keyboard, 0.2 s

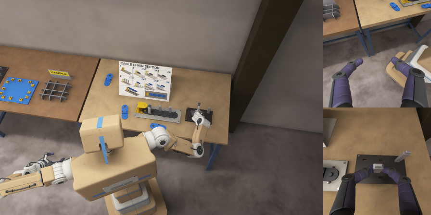R 251 1787 981, 11 77 62, 99 0 -17, 13, tips 0 -14 144, 0 16 146. L -720 1705 600, 29 72 63, 91 0 -42, 68, tips 0 43 146, 0 -42 147. Base. Camera 1895, -1 87 50, 100 1 0

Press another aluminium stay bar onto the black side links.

R> a38 r1 s7 x13
